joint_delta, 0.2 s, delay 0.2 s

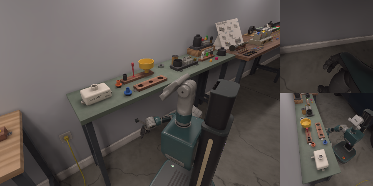R joints 23 45 -51 128 19 -98 123, 426 -129 382, 14 37 -92, 52 -81 -25, 42, tips 15 18 124, 24 75 126, 6 75 126, -10 40 66, -22 39 60. Torso joints 259. Base. Camera -144 574 1389, 53 -66 -54, -80 -59 -6

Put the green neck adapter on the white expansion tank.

R491592591442636481508501t500500501i500500500m500500500r500500500l500500500 B500500500
